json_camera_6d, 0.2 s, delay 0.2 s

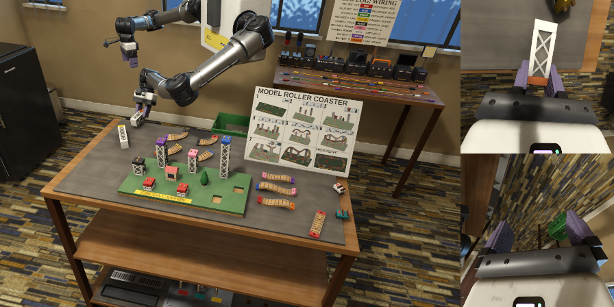R -507 -465 1578, -6 81 58, -56 -51 65, 94. L -416 -187 1467, -23 97 10, -94 -25 22, 29. Base. Camera 782, 6 -81 -58
{"right": {"position": [-0.507, -0.465, 1.578], "rotation": [-0.828, 0.285, -0.482, -0.557, -0.513, 0.653], "gripper": 0.094}, "left": {"position": [-0.416, -0.187, 1.467], "rotation": [-0.242, 0.044, -0.969, -0.942, -0.249, 0.224], "gripper": 0.029}, "base": [0.000, 0.000, 0.000]}

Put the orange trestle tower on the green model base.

{"right": {"position": [-0.507, -0.465, 1.577], "rotation": [-0.828, 0.285, -0.482, -0.557, -0.513, 0.653], "gripper": 0.094}, "left": {"position": [-0.411, -0.192, 1.429], "rotation": [-0.269, 0.392, -0.880, -0.950, -0.258, 0.175], "gripper": 0.000}, "base": [0.000, 0.000, 0.000]}
